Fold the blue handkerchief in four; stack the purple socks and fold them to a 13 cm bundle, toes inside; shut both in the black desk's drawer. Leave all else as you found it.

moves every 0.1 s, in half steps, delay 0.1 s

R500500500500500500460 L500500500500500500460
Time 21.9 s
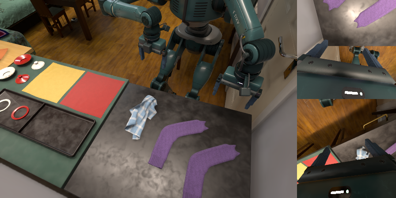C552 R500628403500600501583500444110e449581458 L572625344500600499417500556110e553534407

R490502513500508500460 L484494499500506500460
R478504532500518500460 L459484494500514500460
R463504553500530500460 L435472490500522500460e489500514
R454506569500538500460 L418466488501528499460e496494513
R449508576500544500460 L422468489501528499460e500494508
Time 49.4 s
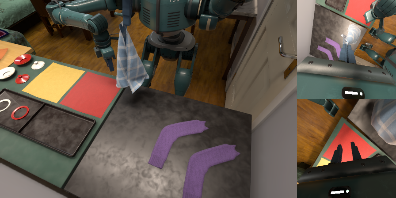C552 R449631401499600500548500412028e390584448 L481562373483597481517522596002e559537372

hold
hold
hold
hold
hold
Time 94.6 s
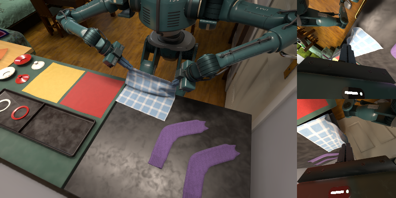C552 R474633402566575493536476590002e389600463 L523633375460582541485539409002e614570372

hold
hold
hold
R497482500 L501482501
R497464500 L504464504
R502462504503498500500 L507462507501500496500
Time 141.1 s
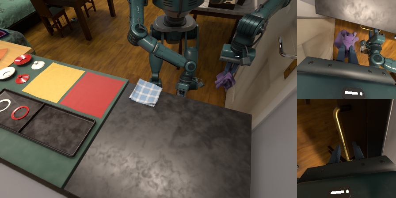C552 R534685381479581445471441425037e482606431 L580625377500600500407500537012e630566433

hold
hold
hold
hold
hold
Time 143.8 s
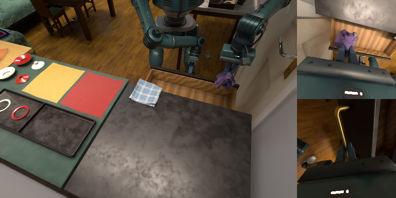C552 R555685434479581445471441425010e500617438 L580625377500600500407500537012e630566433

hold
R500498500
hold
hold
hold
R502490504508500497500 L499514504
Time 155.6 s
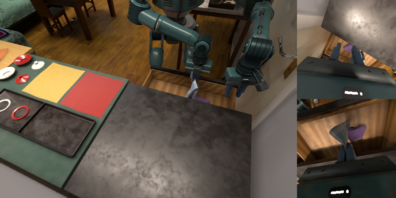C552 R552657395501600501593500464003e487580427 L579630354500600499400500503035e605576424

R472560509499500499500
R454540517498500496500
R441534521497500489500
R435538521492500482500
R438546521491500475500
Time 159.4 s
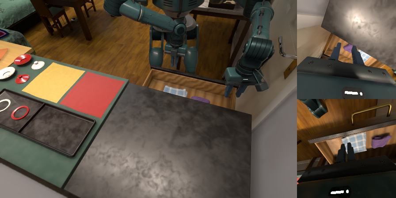C552 R532657433495599487593500464007e470569428 L578630354500600499400500503035e605576424

R519562538487500505500
R507574513490500504500
R501568499492500503500
R498552496
R497528497497500500500
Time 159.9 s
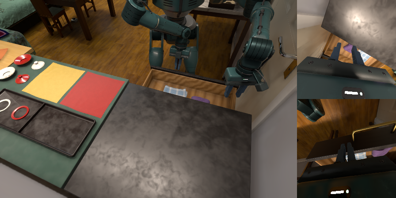C552 R535674439491597477593500464007e482581427 L578630354500600499400500503035e605576424

R499510499
hold
hold
R494502480493500502500
R486504459486500506500e506490500
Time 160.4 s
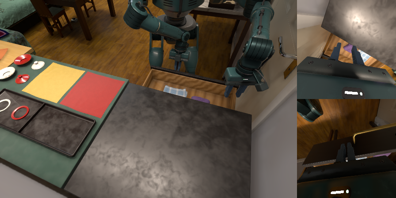C552 R535676439491597475593500464007e483581427 L578630354500600499400500503035e605576424

R477504440480500509500e506486500
R470504419473500511500e503486500
R464504407471500511500
R464502402471500511500e484508499
R462500400469502512500e477520498
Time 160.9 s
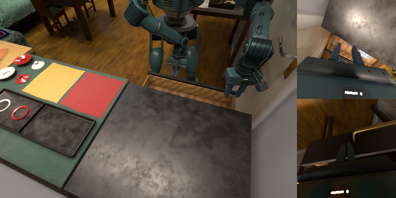C552 R527678419483587455594500465007e482580427 L579630354500600499400500503035e605576424

R464498405469502512500e486520500 Le500500500
R468498414472500509500e480522500
R471498426476500508500e480522500
R474500437482500508500 Le496494499
R480500445486500506500
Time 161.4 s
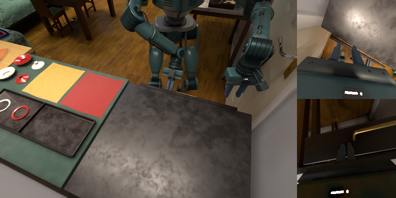C552 R518677395475571434593500464007e479586427 L578631354500600500400500503035e605576424

R483500457492500503500
R488500466
R489500471
R491500475
R494500486
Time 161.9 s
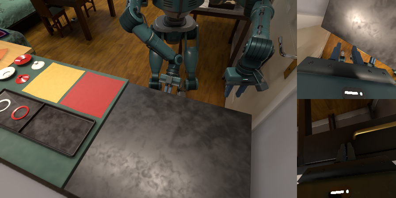C552 R514677385473567431593500464007e477586427 L578630354500600499400500503035e605575424

hold
hold
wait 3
R498500496
R498500493
R498500490
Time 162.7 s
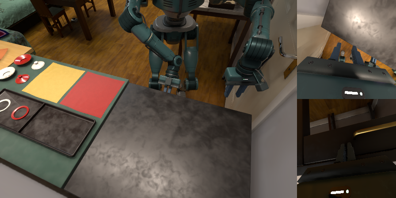C552 R514677383473567431593500464007e477586427 L578630354500600499400500503035e605575424

R500500500
hold
hold
hold
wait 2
R509492522
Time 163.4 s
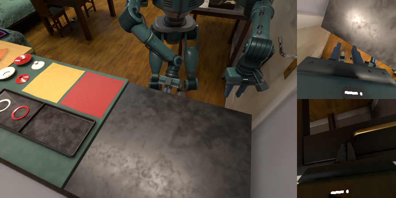C552 R514677383473567431593500464007e477586427 L578630354500600499400500503035e605575424

R518480545500498500540
R523462557507498496540
R521446556517500494540
R518434550524500492540
R517430543528500491500
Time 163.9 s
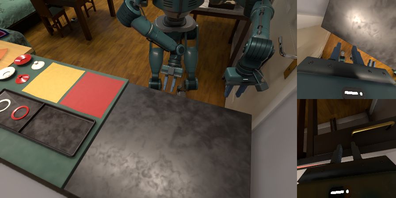C552 R519665397477575438594500465038e474576427 L578630354500600499400500503035e605575424

R512442534524500492500
R509462522517500494500
R506476514510500496500
R502486507506500497500
R502494504
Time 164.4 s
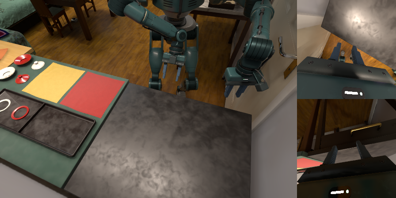C552 R521655403482584450594499465060e468568429 L578630354500600499400500503035e605575424

hold
hold
hold
hold
hold
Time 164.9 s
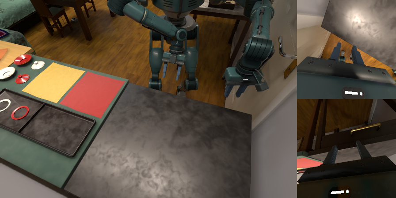C552 R521655403482585450594499465060e468568429 L578630354500600499400500503035e605575424

hold
hold
hold
hold
hold
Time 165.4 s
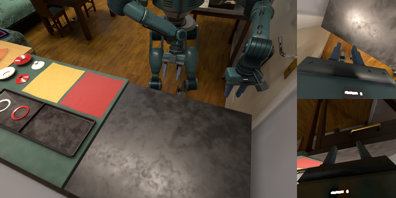C552 R521655403482585450594499465060e468568429 L578630354500600499400500503035e605575424

done
